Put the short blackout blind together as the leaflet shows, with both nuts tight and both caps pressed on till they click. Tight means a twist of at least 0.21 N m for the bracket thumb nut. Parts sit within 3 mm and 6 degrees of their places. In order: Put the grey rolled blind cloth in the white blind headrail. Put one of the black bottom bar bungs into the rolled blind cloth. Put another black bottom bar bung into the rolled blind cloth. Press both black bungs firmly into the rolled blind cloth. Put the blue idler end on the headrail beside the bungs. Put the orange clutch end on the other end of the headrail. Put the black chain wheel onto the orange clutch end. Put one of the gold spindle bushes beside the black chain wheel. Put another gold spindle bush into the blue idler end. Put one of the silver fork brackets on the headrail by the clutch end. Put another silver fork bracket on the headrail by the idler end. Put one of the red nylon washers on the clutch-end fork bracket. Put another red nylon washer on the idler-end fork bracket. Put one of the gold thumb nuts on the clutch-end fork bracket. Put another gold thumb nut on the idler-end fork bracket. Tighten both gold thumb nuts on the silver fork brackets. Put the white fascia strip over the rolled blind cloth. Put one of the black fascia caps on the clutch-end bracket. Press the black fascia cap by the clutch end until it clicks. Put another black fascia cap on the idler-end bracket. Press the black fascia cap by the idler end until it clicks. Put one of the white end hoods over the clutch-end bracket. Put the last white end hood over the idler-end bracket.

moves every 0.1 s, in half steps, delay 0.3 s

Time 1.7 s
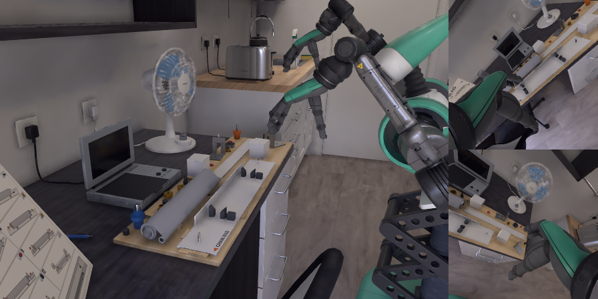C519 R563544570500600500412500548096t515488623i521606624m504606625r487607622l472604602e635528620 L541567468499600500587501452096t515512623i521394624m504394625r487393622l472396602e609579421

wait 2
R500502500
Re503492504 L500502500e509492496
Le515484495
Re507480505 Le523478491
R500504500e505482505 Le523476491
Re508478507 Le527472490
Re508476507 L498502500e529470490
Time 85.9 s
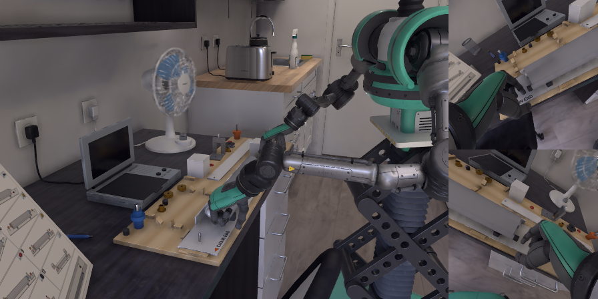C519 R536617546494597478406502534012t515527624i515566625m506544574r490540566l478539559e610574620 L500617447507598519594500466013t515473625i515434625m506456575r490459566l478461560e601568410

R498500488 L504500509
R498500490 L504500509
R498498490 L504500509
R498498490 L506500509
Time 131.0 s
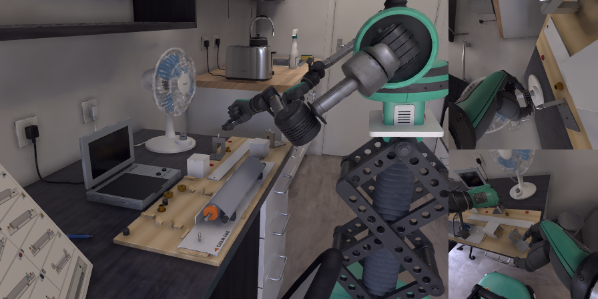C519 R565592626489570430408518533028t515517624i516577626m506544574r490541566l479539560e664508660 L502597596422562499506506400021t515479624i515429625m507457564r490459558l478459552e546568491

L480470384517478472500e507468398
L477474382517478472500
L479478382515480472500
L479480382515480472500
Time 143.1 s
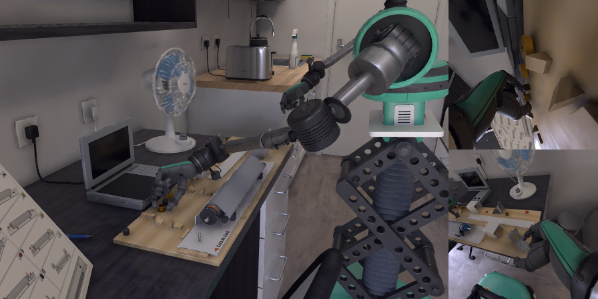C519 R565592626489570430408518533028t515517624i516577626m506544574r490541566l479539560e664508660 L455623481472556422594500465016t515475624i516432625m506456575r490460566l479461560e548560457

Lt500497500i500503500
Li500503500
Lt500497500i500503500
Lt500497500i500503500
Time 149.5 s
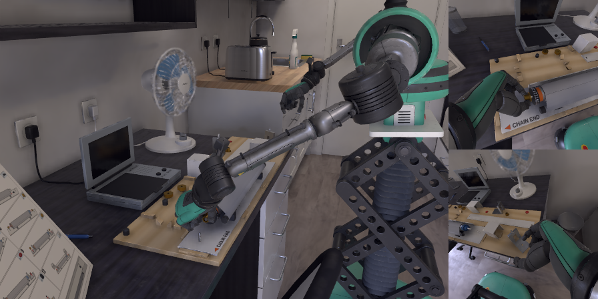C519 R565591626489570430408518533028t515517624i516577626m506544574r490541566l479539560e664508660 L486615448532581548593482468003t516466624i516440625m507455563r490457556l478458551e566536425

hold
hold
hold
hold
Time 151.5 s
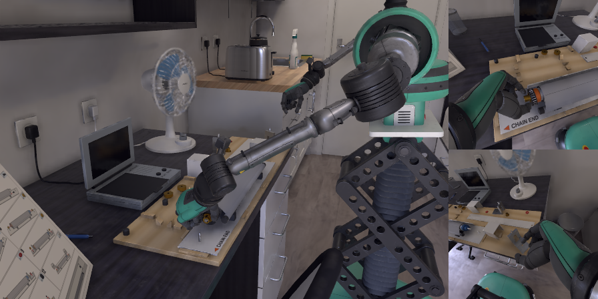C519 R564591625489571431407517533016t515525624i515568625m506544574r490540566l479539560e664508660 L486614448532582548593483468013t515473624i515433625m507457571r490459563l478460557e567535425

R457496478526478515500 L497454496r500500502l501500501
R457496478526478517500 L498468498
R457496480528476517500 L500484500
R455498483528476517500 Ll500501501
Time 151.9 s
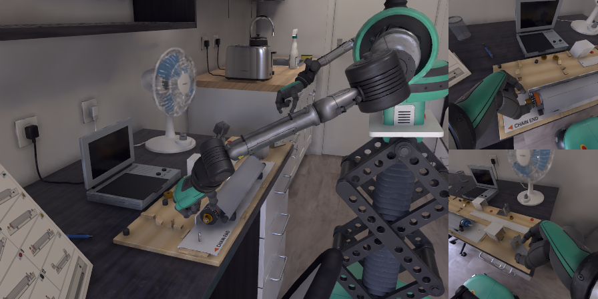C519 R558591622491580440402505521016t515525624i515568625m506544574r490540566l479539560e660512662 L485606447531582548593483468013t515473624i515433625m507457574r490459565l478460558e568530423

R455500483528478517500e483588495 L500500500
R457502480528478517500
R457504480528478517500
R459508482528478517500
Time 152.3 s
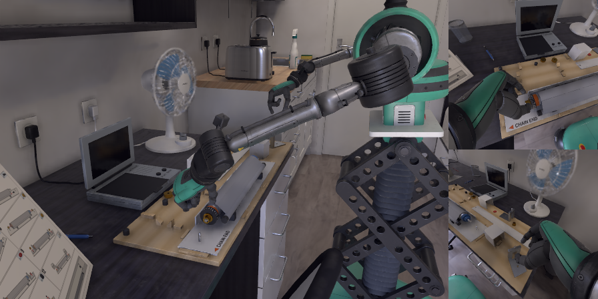C519 R549591618490589455401491504016t515525624i515568625m506544574r490540566l479539560e658528662 L485603447531582548593483468014t515473624i515433625m507457574r490459566l479461559e568528423

R459508482526476517500
R459510482526476517500
R459512482528478517500
R459514482528478517500
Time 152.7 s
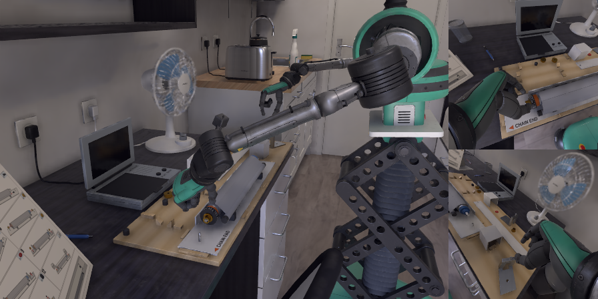C519 R540592615485595471403480486016t515525624i515568625m506544574r490540566l479539560e652544660 L485603447532582548593483468014t515473624i515433625m507457574r490459566l478461560e568528423

R461514482526478517500
R461516482526476517500
R463518481528476517500
R464520483528478515500
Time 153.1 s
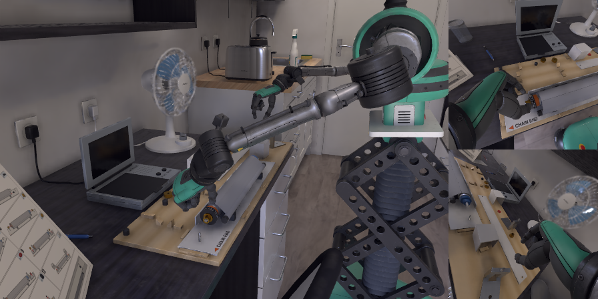C519 R531595612477596487410474465016t515525624i515568625m506544574r490540566l479539560e644553657 L485603447532582548593483468014t515473624i515433625m507457574r490459566l478461560e568528423

R466522483526478515500
R466524483526478517500
R466524485526478517500
R468526484528476517500
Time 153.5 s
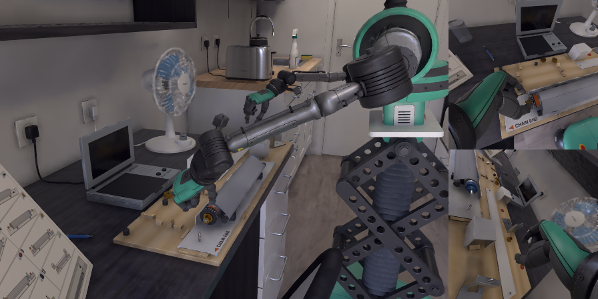C519 R523599608468595501420473446016t515525624i515568625m506544574r490540566l479539560e636559654 L485603447532582548593483468014t515473624i515433625m507457574r490459566l478461560e568528423

R468526484528476517500
R468528482526478515500
R468530484526478515500
R470532484526476515500
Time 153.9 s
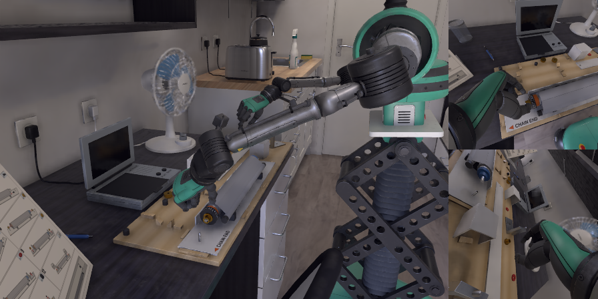C519 R515604605455589512434477429016t515525624i515568625m506544574r490540566l479539560e630563651 L485603447532582548593483468014t515473624i515433625m507457574r490459566l478461560e568528423

R472532485528476517500
R472532485528478517500
R474532485526478517500
R477528487523480513500
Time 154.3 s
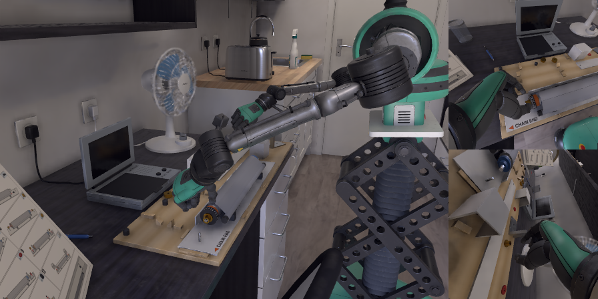C519 R508610602443580520449485415016t515525624i515568625m506544574r490540566l479539560e624565648 L485603447532582548593483468014t515473624i515433625m507457574r490459566l478461560e568528423

R482522492519484510500
R489514494511490506500
hold
hold
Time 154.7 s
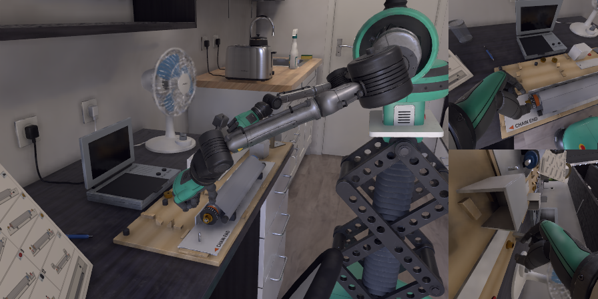C519 R503616599432569524464496407016t515525624i515568625m506544574r490540566l479539560e619566646 L485603447532582548593483468014t515473624i515433625m507457574r490459566l478461560e568528423

hold
hold
hold
hold
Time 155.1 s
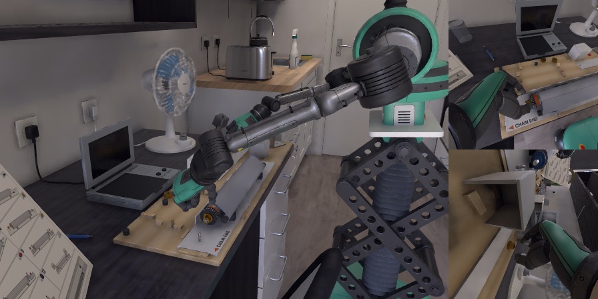C519 R502617599430567524466499406016t515525624i515568625m506544574r490540566l479539560e617566645 L485603447532582548593483468014t515473624i515433625m507457574r490459566l478461560e568528423

hold
hold
hold
hold
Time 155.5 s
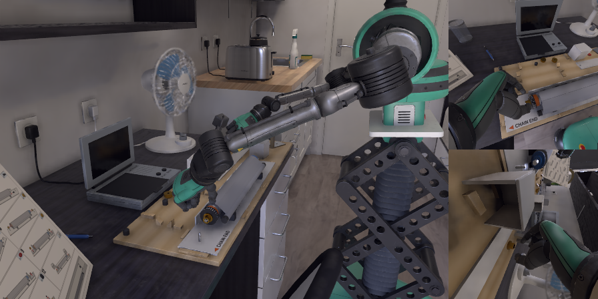C519 R502617599430567524466499406016t515525624i515568625m506544574r490540566l479539560e617566645 L485603447532582548593483468014t515473624i515433625m507457574r490459566l478461560e568528423

hold
R500500500
R500504500500500502500
R500510500
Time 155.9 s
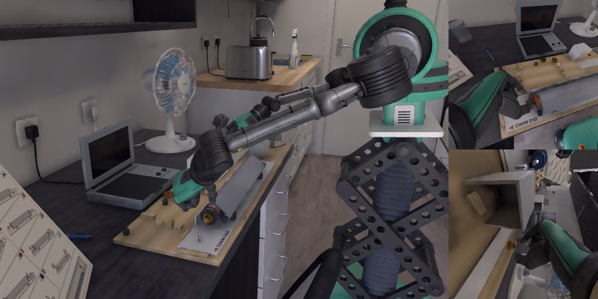C519 R502617599430567524466499406016t515525624i515568625m506544574r490540566l479539560e617566645 L485603447532582548593483468014t515473624i515433625m507457574r490459566l478461560e568528423

R500518500502502502500
R500524500
R500524500
R500516500
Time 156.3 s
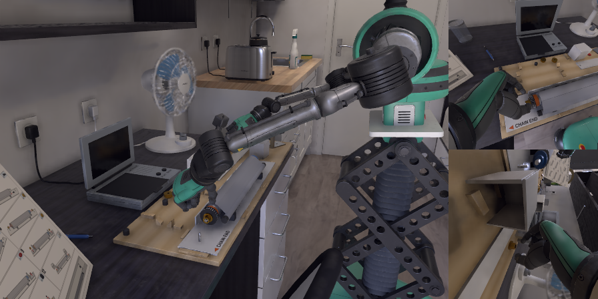C519 R502618599429566524466499406016t515525624i515568625m506544574r490540566l479539560e617566645 L485603447532582548593483468014t515473624i515433625m507457574r490459566l478461560e568528423

R500508500
hold
hold
hold
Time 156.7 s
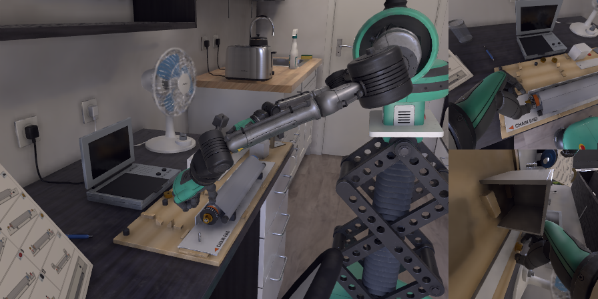C519 R501623599429566526465499406016t515525624i515568625m506544574r490540566l479539560e617568643 L485603447532582548593483468014t515473624i515433625m507457574r490459566l478461560e568528423

hold
hold
Rt500503500i500498500
Rt500505500i500496500
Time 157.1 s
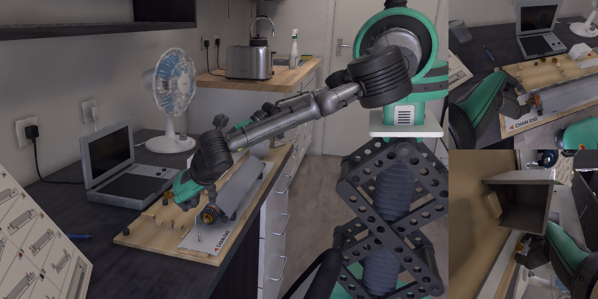C519 R501623599429566526465499406016t515525624i515568625m506544574r490540566l479539560e617568643 L485603447532582548593483468014t515473624i515433625m507457574r490459566l478461560e568528423

Rt500505500i500496500
Rt500505500i500496500
Rt500504500i500496500
Rt500504500i500495500
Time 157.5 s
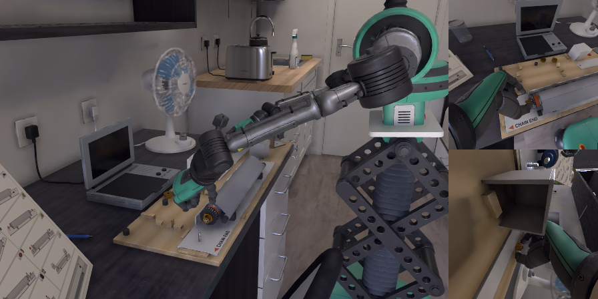C519 R501623599429566526465499406011t515528624i515565625m506543574r490540566l479539560e617568643 L485603447532582548593483468014t515473624i515433625m507457574r490459566l478461560e568528423

Rt500504500i501495500
Rt499500500i500499500
Rt500504498i500496498m500500499r500500499l500500499
Rt501509497i501491497m500500497r500500497l500500497
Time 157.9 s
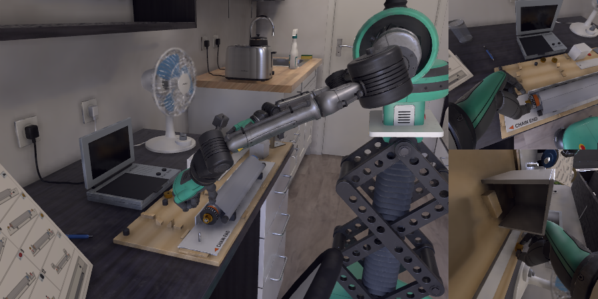C519 R501623599430566526465499406005t515533625i515561626m506543574r490540566l479539560e617568643 L485603447532582548593483468014t515473624i515433625m507457574r490459566l478461560e568528423

R500498500t502513496i502489496l501500497
R502486500m500500497r500500497
R502474500498502500500m500500497r500500497l501501497
R505460497491506498500m500500497
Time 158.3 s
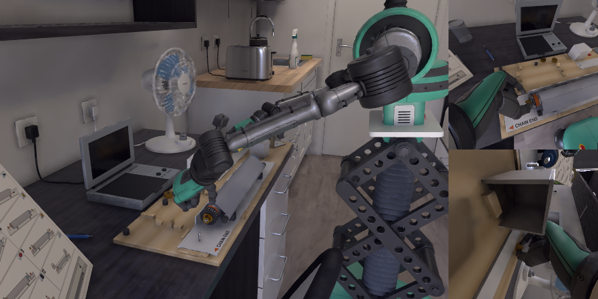C519 R501623599430566526465499406003t515533624i516560625m506544573r490540564l479539558e617568643 L485603447532582548593483468014t515473624i515433625m507457574r490459566l478461560e568528423

R511456494481510496500m500500497r500500497l500500498
R514454491472514496500m500500497r500500497l500500498
R520460488468516494500
R521464483468518492500m500500497r500501497l500501498
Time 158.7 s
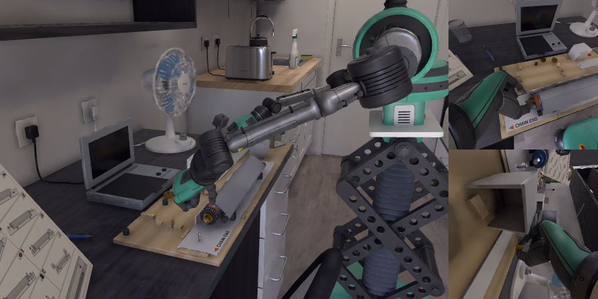C519 R502617598431568525463496407003t515534624i516559625m507544569r490540561l479540555e618568644 L485603447532582548593483468014t515473624i515433625m507457574r490459566l478461560e568528423

R522466479466518493500
R522470477466518493500m500500497l500501498
R524472477466518495500m500501498r499501499
R525476474466518493500
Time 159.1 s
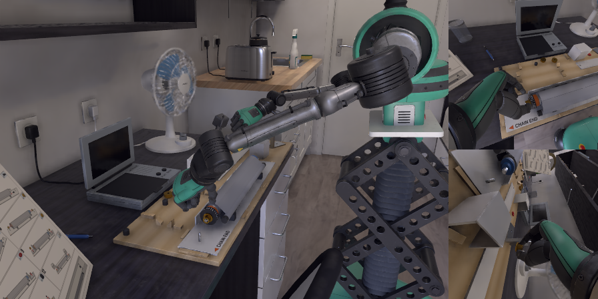C519 R507609596437576517452478415003t515534624i516559625m507544566r491541558l479540553e623569645 L485603447532582548593483468014t515473624i515433625m507457574r490459566l478461560e568528423

R527478472468518492500
R526482470468520492500m500500499r500501499l500501500
R526486468466520493500
R524490466466518493500
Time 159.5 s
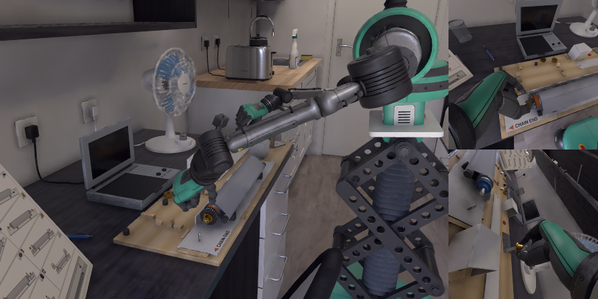C519 R512604590442582505440462430003t515534624i516559625m507545563r490542557l478541551e629573642 L485603447532582548593483468014t515473624i515433625m507457574r490459566l478461560e568528423

R524492466466518495500
R524498466468518494500
R523500464468518492500
R523504462466518493500
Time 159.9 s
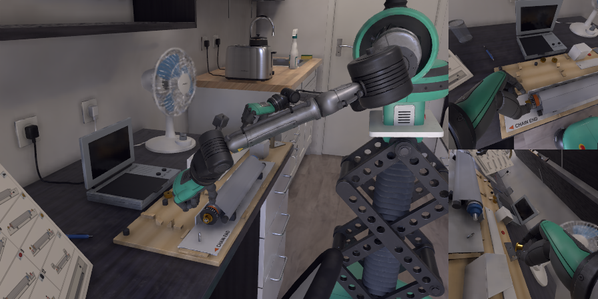C519 R517601583447584492429451449003t515534624i516559625m507545562r490543556l478542551e636580635 L485603447532582548593483468014t515473624i515433625m507457574r490459566l478461560e568528423

R521508463466520493500
R519512463466518493500
R515514464466518493500
R513518465468518492500
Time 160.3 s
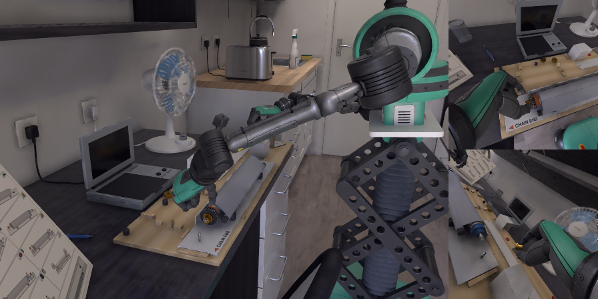C519 R522602576449584478421445472003t515534624i516559625m507545562r490543556l478542551e643586624 L485603447532582548593483468014t515473624i515433625m507457574r490459566l478461560e568528423

R511522465468520492500
R509526465468520494500
R506530468466518495500e521504443
R502532471466518493500e514500450
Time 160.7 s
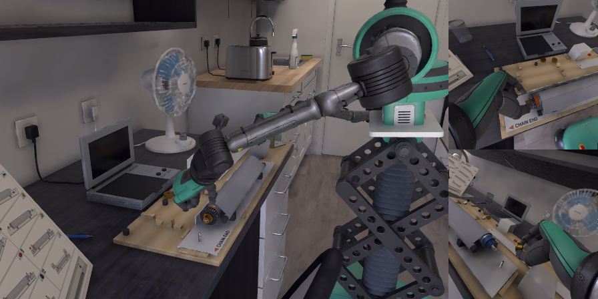C519 R525605568450580465416446496003t515534624i516559625m507545562r490543556l478542551e650591609 L485603447532582548593483468014t515473624i515433625m507457574r490459566l478461560e568528423

R499532474468518492500
R497528478474514493500
R499522484483510495500
R498510492491506498500
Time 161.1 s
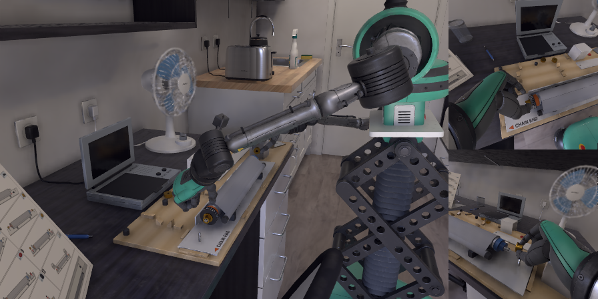C519 R526611561449572454414452520003t515534624i516559625m507545562r490543556l478542551e655592596 L485603447532582548593483468014t515473624i515433625m507457574r490459566l478461560e568528423

hold
R500500502
hold
hold
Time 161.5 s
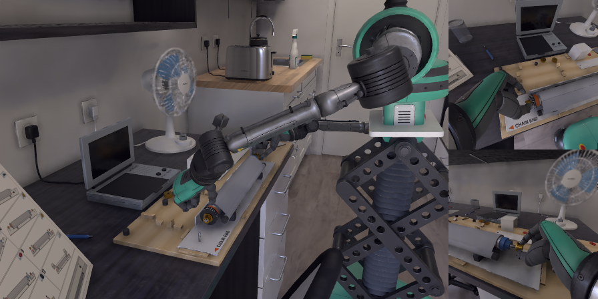C519 R526614558447568449415458531003t515534624i516559625m507545562r490543556l478542551e656592588 L485603447532582548593483468014t515473624i515433625m507457574r490459566l478461560e568528423

hold
R500500500
hold
hold
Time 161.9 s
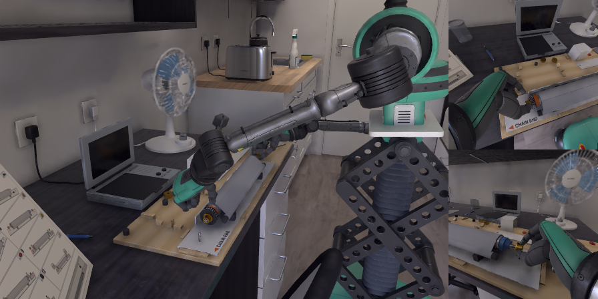C519 R526614558448568449415458531003t515534624i516559625m507545562r490543556l478542551e656592588 L485603447532582548593483468014t515473624i515433625m507457574r490459566l478461560e568528423

hold
hold
hold
hold
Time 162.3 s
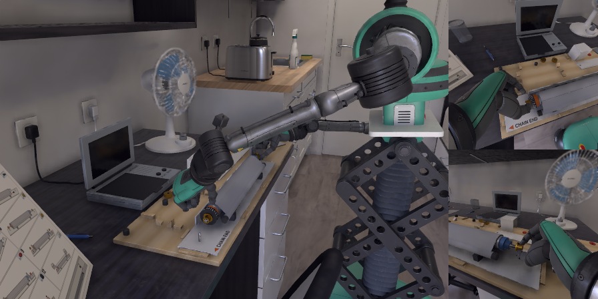C519 R526615558448568449415458531003t515534624i516559625m507545562r490543556l478542551e656592588 L485603447532582548593483468014t515473624i515433625m507457574r490459566l478461560e568528423

hold
hold
Rt503512496i501490497
hold
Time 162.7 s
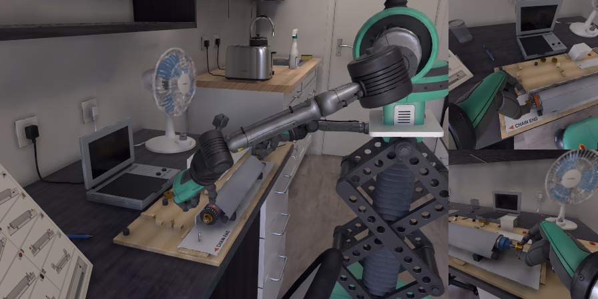C519 R526615558448568449415458531003t515534624i516559625m507545562r490543556l478542551e656592588 L485603447532582548593483468014t515473624i515433625m507457574r490459566l478461560e568528423

R500500500496500501500
R500504500493502504500
R500506498491504504500t501510497
R498504492491504504500
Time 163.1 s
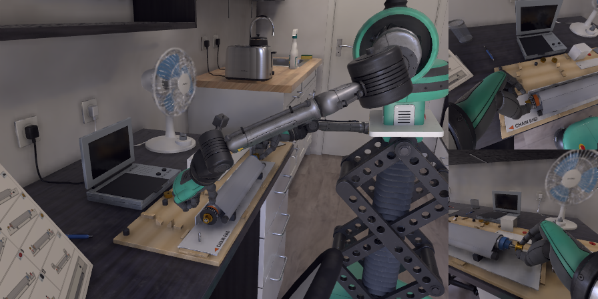C519 R526615558448568449415458531003t517535624i516560625m507545562r490543556l478542551e656592588 L485603447532582548593483468014t515473624i515433625m507457574r490459566l478461560e568528423

R495500485
R492498479500500500500
R490496480
R492496483504500497500
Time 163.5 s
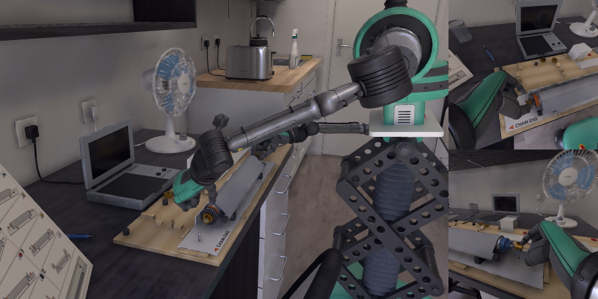C519 R525615557445564446417457535003t517535624i516560625m507545562r490543556l478542551e656592588 L485603447532582548593483468014t515473624i515433625m507457574r490459566l478461560e568528423

R495496487504500497500
Rt500510497i502489496
hold
hold
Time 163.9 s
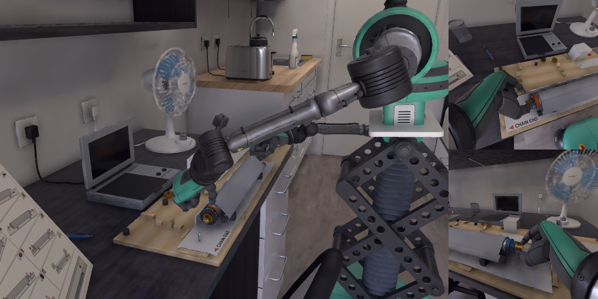C519 R523615553446565447416458535003t517535624i516560625m507545562r490543556l478542551e654592583 L485603447532582548593483468014t515473624i515433625m507457574r490459566l478461560e568528423

hold
hold
hold
hold
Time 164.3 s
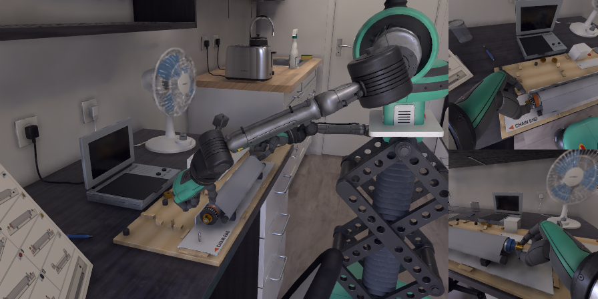C519 R523615553446566448416458534003t516534624i516560625m507545562r490543556l478542551e654592582 L485603447532582548593483468014t515473624i515433625m507457574r490459566l478461560e568528423

hold
hold
hold
Rt501505499i501495499 Lt500506500i500494500
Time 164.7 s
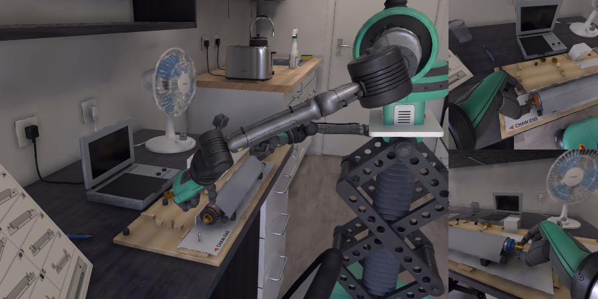C519 R523615553446566448416458534003t516534624i516560625m507545562r490543556l478542551e654592582 L485603447532582548593483468014t515473624i515433625m507457574r490459566l478461560e568528423

Rt500501500i500499500 Lt500512500i500488500
Rt500499500i500501500 Lt500516500i500484500
Rt500499500i500501500
Rt500498500i500502500 Lt500507500
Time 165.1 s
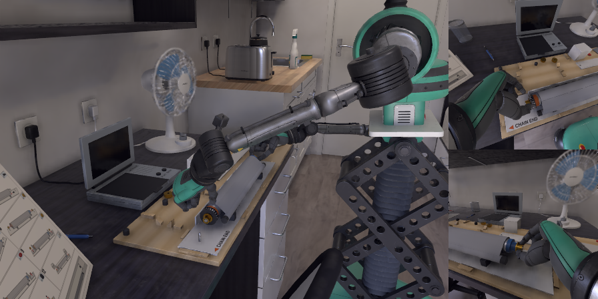C519 R523615553446566448416458534004t516534624i516560625m507545562r490543556l478542551e654592582 L485603447532582548593483468018t515476624i515430625m507457574r490459566l478461560e568528423

Rt501497500i500503500
Rt501496500i500503500
Rt500497500
Rm500499502r500499502l500499501
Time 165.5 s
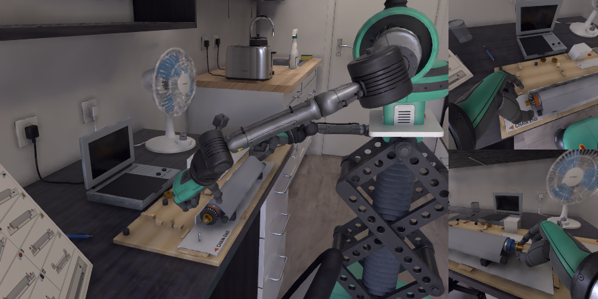C519 R523615553446566448416458534007t515532624i516562625m507545562r490543556l478542551e654592582 L485603447532582548593483468039t515490624i515416625m507457574r490459566l478461560e568528423

Rt499499500i499501500m500499506r500499504l501498503
Rt499499500i499502500m500500507l501497504
Rm500499507r500499506l501499505
R500494502t500499500m499500505l500499504 L501498512
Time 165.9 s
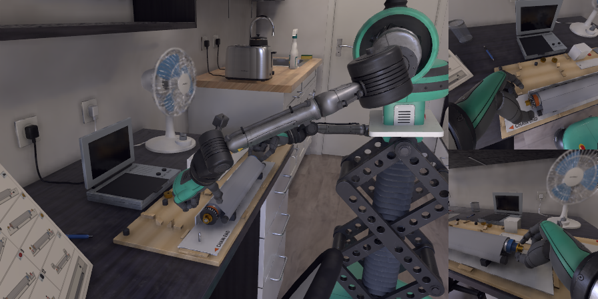C519 R523615553446566448416458534011t516528624i516565625m507544564r490542557l478541552e654592582 L485603447532582548593483468039t515490624i515416625m507457574r490459566l478461560e568528423

R503486504t500499500m499499503r500499505l500500503 L502494530498500500500
R505472505m500500502r500500502 L504490558496500503500
R508456507m500500502r500500502l500500502 L506488589495500503500
R508450507 L506488607493498506500
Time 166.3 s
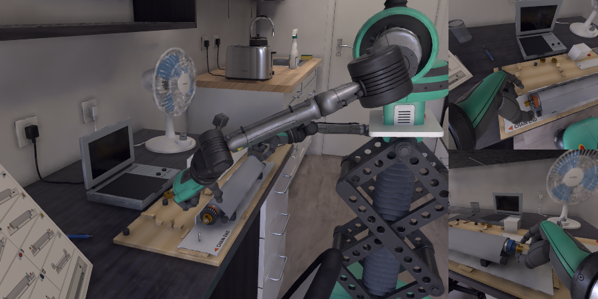C519 R523614553446566448416458534013t515527624i515567626m506543572r490541563l479539557e654592582 L485602449531582548593483468039t515490624i515416625m507457574r490459566l478461560e568528423

R506454507e504502507 L505490613493498506500
R503468504m500501501e499504516 L507492613493498506500
Re499502513 L508496615493500506500
L505496613493498506500
